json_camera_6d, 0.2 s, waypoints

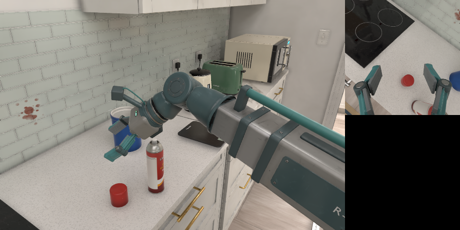R -150 68 624, -77 52 37, -8 -65 75, 78. Base. Camera 595, 0 -91 -42
{"arm": {"position": [-0.150, 0.068, 0.624], "rotation": [-0.633, -0.552, -0.543, -0.078, -0.652, 0.754], "gripper": 0.078}, "base": [0.000, 0.000, 0.000]}

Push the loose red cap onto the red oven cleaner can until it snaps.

{"arm": {"position": [-0.160, 0.097, 0.663], "rotation": [-0.694, -0.623, -0.360, 0.083, -0.567, 0.820], "gripper": 0.078}, "base": [0.000, 0.000, 0.000]}
